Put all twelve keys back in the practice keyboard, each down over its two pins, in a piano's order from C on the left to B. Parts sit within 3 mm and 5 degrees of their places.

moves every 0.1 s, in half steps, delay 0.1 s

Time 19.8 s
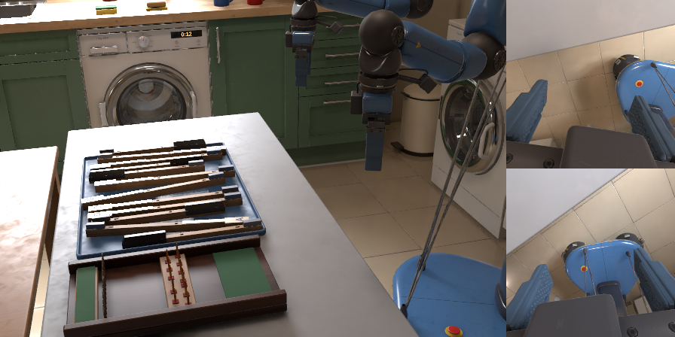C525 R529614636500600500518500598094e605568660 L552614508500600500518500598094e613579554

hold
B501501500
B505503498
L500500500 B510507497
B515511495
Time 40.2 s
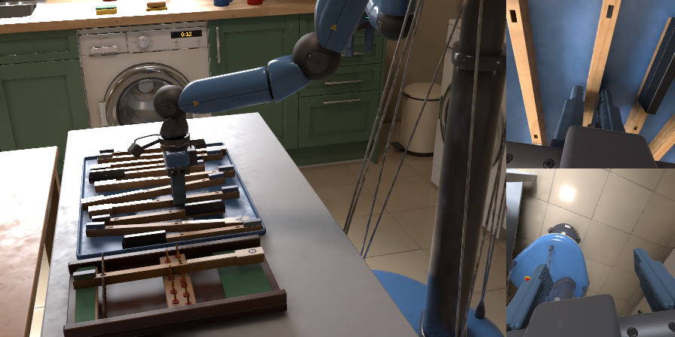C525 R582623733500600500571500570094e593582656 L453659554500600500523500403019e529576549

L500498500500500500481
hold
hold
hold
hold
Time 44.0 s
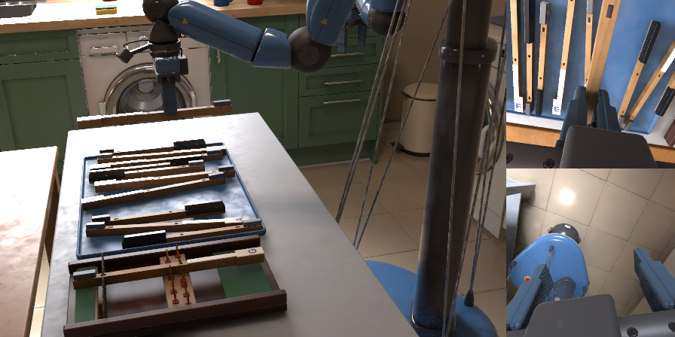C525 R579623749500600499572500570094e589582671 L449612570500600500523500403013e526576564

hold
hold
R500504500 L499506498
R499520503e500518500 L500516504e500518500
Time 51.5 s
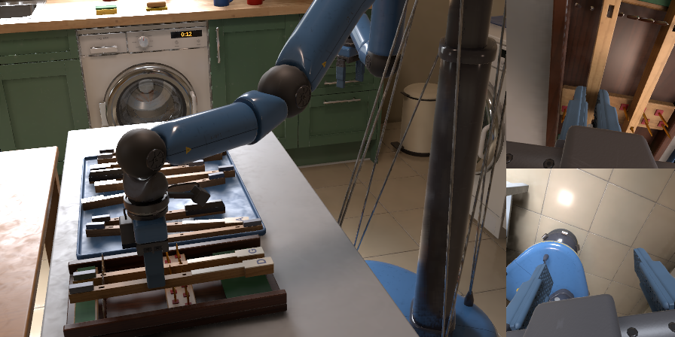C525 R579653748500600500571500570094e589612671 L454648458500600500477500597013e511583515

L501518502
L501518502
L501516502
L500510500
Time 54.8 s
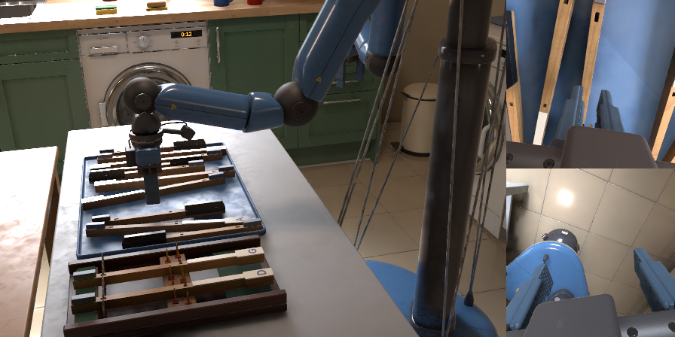C525 R579653748500600500571500570094e589612671 L440651543500600499482501598019e518603556

L482502608502502499500
L482502608
L480500609500502500500
L482500608
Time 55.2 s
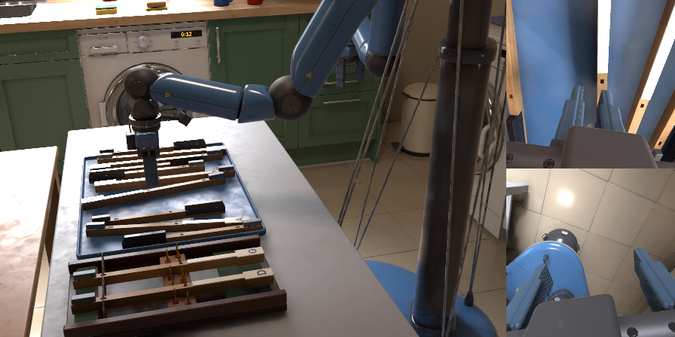C525 R579653748500600500571500570094e589612671 L436651565500600500483501599019e516602562

L482500608501502502500
L480500609503502501500
L482498608502502499500
L483498605
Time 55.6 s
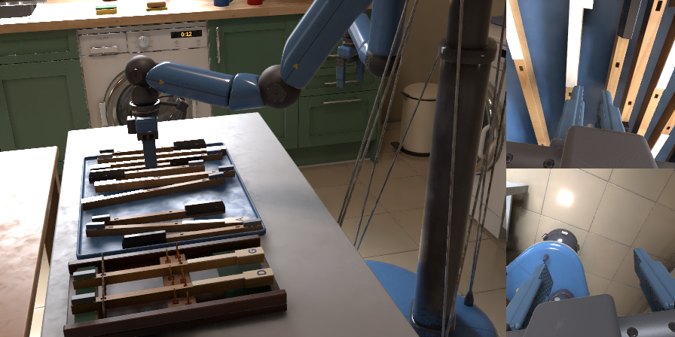C525 R579653748500600500571500570094e589612671 L432651592500600500485501599019e509597574

L481500602501502502500
L484500591
L489500575
L491504555
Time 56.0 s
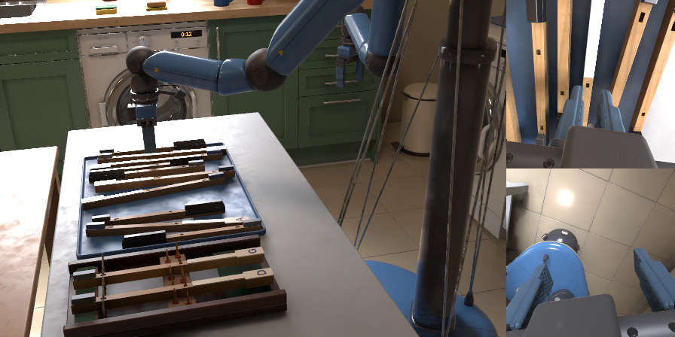C525 R579653748500600500571500570094e589612671 L428651613500600499485501599019e503590584

L494506535
L497504520
hold
hold
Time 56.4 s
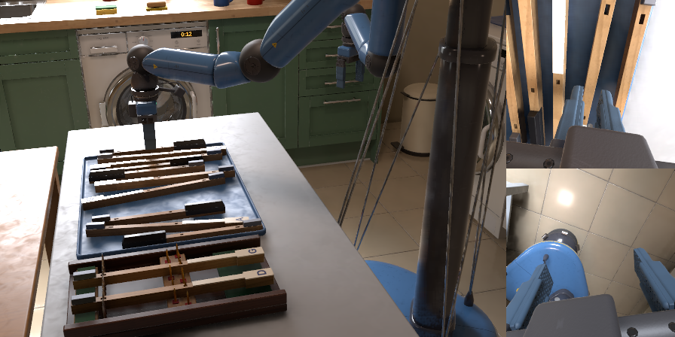C525 R579653748500600500571500570094e589612671 L428652618500600500485500599019e501588587

hold
hold
L497504499
L496510497500502500500
L497516499
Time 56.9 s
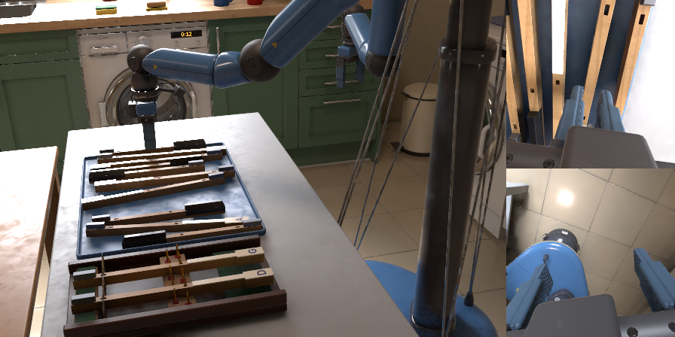C525 R579653748500600500571500570094e589612671 L427653618500600500486500599019e500587587

L500520500
L500520500
L502518499
L500512500
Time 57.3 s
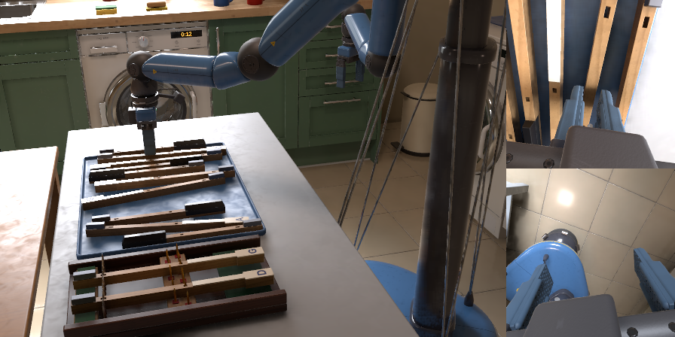C525 R579653748500600500571500570094e589612671 L427658618500600500486500599019e500587587

L500508500
hold
hold
hold
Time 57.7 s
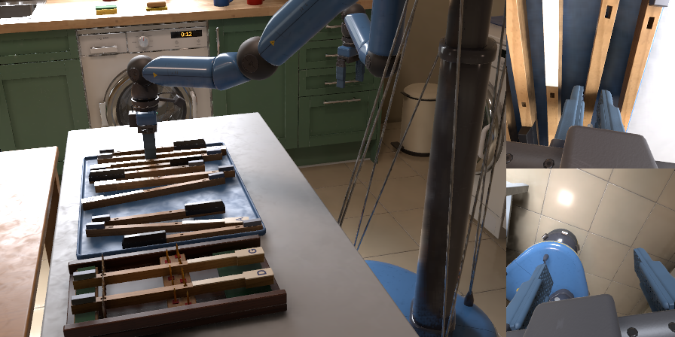C525 R579653748500600500571500570094e589612671 L427659618500600500486500599019e500586587

L502500499500500500482
hold
L500500500
hold
hold
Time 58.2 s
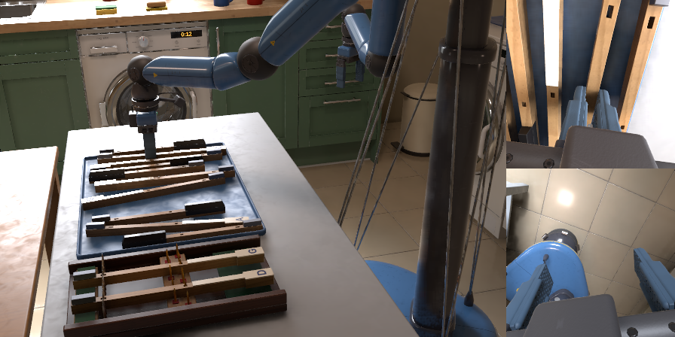C525 R579653748500600500571500570094e589612671 L427659618500600500486500599013e500586587

hold
L500492500
L500478500
L500464500
L502456499
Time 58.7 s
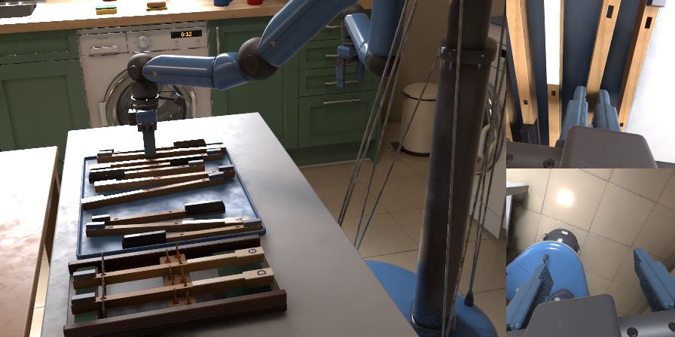C525 R579653748500600500571500570094e589612671 L427656618500600500486500599013e500587587

L504460486
L507476462
L510488435
L515494414
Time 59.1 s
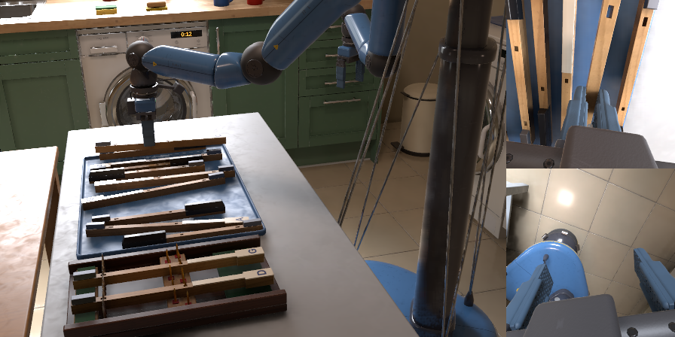C525 R579653748500600500571500570094e589612671 L428649612500600500486500599013e504591582

L517498402500498500500
L520500395
L520500395499498498500
L520500395499498498500
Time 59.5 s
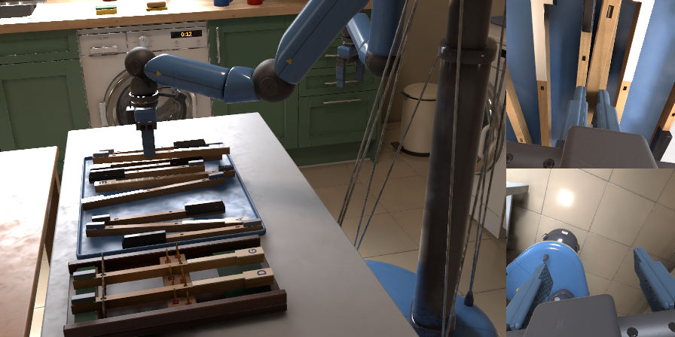C525 R579653748500600500571500570094e589612671 L431649593499600500486500599013e509597574

L518494396499498498500
L518486396
L518478396500498500500
L519474398
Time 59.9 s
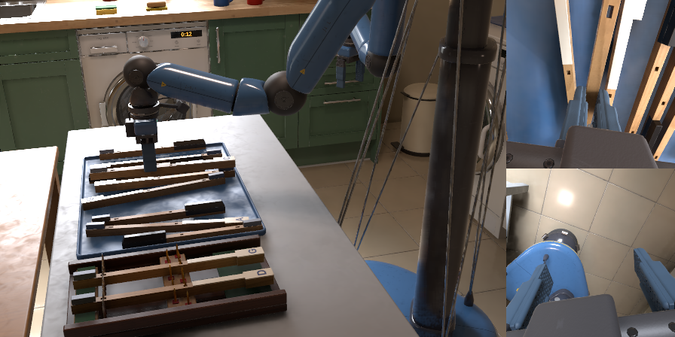C525 R579653748500600500571500570094e589612671 L436647567500600500484500599013e515602562

L518474399497496499500
L518484399
L518492396500498500500
L519496394500498500500
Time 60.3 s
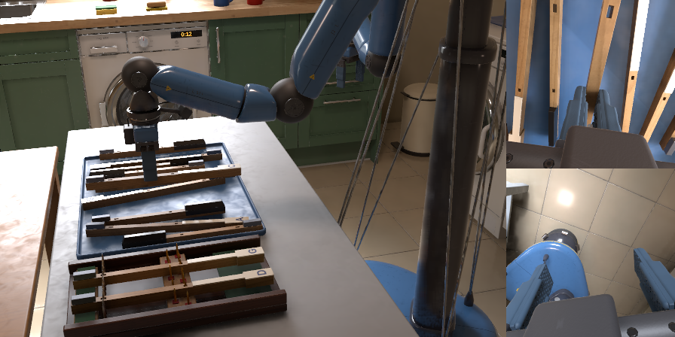C525 R579653748500600500571500570094e589612671 L440642544500600500482500598013e517602555

L519498394
L518498396500498500500
L518498396
L518500396497498499500
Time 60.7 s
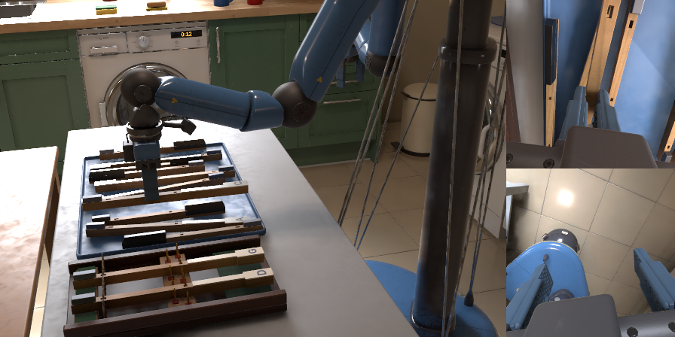C525 R579653748500600500571500570094e589612671 L444642520500600501481499598013e517601546

L517498395497496499500
L519498394
L519498394
L520500395500498500500
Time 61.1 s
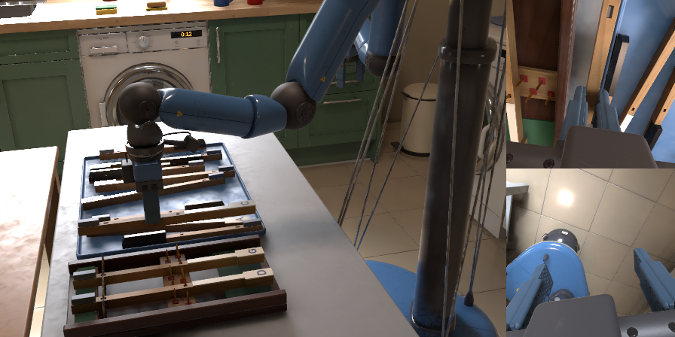C525 R579653748500600500571500570094e589612671 L448642496500600500479500598013e515597535

L518498396
L518498396
L518498396498498501500
L517498402
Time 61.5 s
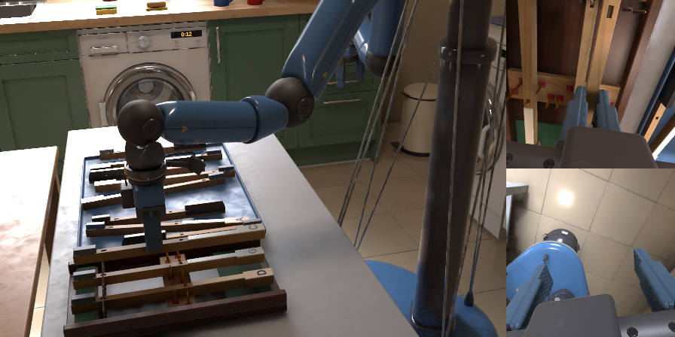C525 R579653748500600500571500570094e589612671 L452642473500600501478499598013e513590522

L516500413
L513502429499498498500
L509504450
L505506468
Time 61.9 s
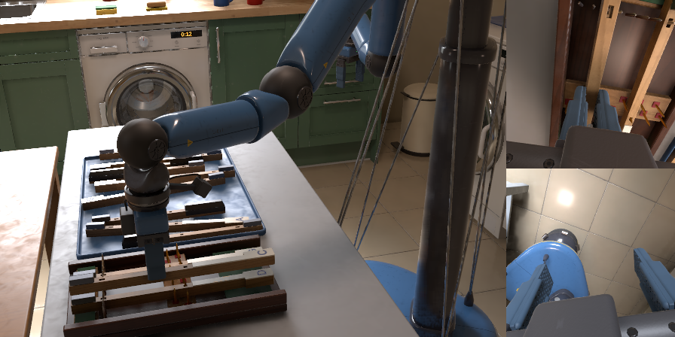C525 R579652748500600500571500570094e589612671 L456643455500600500477500597013e510580512

L503506485
L502502495
hold
hold
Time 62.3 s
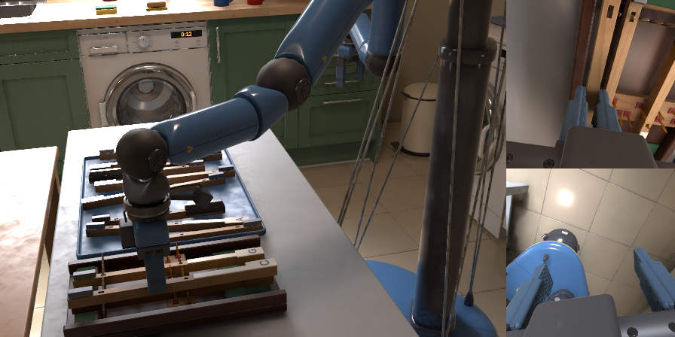C525 R579653748500600500571500570094e589612671 L456644452500600500477500597013e510579510

L500500500
L501504497
L501508497
L500510500
L501510502
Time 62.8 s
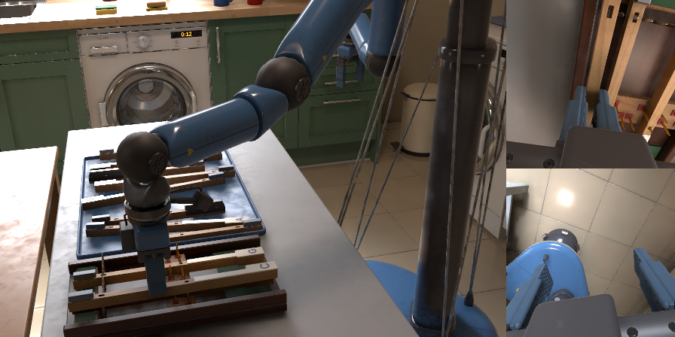C525 R579653748500600500571500570094e589612671 L456646451500600500477500597013e510578510

L501512502
L501516502
L500518500
L500516500
